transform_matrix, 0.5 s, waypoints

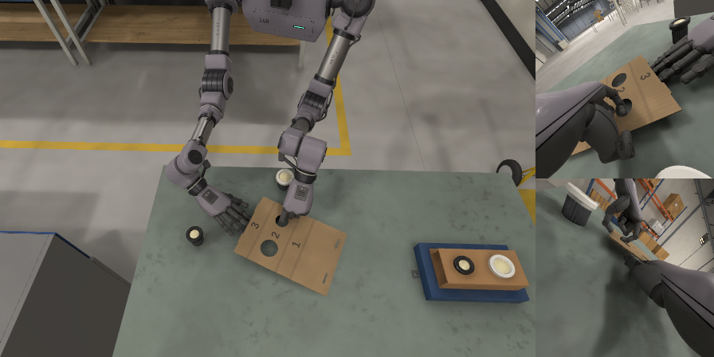R 653 5 865, 8 27 -96, 28 92 28, 29, tips 55 104 74, 30 141 100, 5 154 101, -20 145 98, -44 120 88. L 604 186 914, 0 -12 -99, -100 -6 1, 15, tips 15 -26 109, 23 -67 110, 5 -45 63, -12 -43 57, -28 -40 51. Base. Camera 1045 270 1777, -52 -18 -83, -32 95 0
right matrix: -0.958 0.276 0.079 0.653 0.287 0.920 0.267 0.005 0.001 0.279 -0.960 0.865; gripper: 0.029; thumb: 0.055 0.104 0.074; index: 0.030 0.141 0.100; middle: 0.005 0.154 0.101; ring: -0.020 0.145 0.098; little: -0.044 0.120 0.088
left matrix: 0.061 -0.998 0.002 0.604 -0.991 -0.061 -0.122 0.186 0.122 0.006 -0.993 0.914; gripper: 0.015; thumb: 0.015 -0.026 0.109; index: 0.023 -0.067 0.110; middle: 0.005 -0.045 0.063; ring: -0.012 -0.043 0.057; little: -0.028 -0.040 0.051
base: 0.000 0.000 0.000

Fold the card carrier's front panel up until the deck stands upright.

right matrix: -0.958 0.275 0.080 0.653 0.287 0.920 0.268 0.005 0.000 0.279 -0.960 0.865; gripper: 0.028; index: 0.030 0.144 0.096; middle: 0.005 0.153 0.102; ring: -0.020 0.144 0.097; little: -0.045 0.122 0.085
left matrix: 0.064 -0.998 0.003 0.604 -0.990 -0.064 -0.125 0.186 0.125 0.005 -0.992 0.915; gripper: 0.033; thumb: 0.016 -0.012 0.113; index: 0.024 -0.081 0.114; middle: 0.005 -0.043 0.072; ring: -0.012 -0.041 0.065; little: -0.027 -0.038 0.058
